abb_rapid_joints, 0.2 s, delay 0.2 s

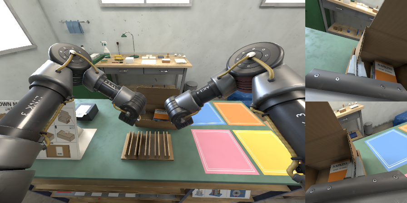R joints 112 -2 -129 112 -75 -48 35, 621 -92 134, 87 -4 -49, -7 -100 -4, 2. L joints 110 9 -127 118 -76 -53 32, 618 153 133, 87 5 -50, 8 -100 4, 2. Torso joints 712. Base. Head 6 38. Camera 136 9 560, 78 8 -62, 10 -99 0
T_ROB_R: MoveAbsJ [111.9,-1.5,-128.7,112.3,-74.8,-47.9,35.5], vmax, fine, tool0;
T_ROB_R: g_MoveTo 2.1;
T_ROB_L: MoveAbsJ [110.3,9.2,-127.4,118.1,-76.0,-53.5,31.5], vmax, fine, tool0;
T_ROB_L: g_MoveTo 2.0;
Set_torso [711.8];
Set_base [0.0,0.0,0.0];
Set_head [6.0,38.1];

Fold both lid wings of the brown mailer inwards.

T_ROB_R: MoveAbsJ [111.7,-1.7,-128.7,112.0,-74.8,-47.6,35.3], vmax, fine, tool0;
T_ROB_R: g_MoveTo 0.0;
T_ROB_L: MoveAbsJ [110.3,9.6,-127.0,117.9,-75.3,-52.8,30.2], vmax, fine, tool0;
T_ROB_L: g_MoveTo 36.0;
Set_base [-0.1,0.0,0.0];
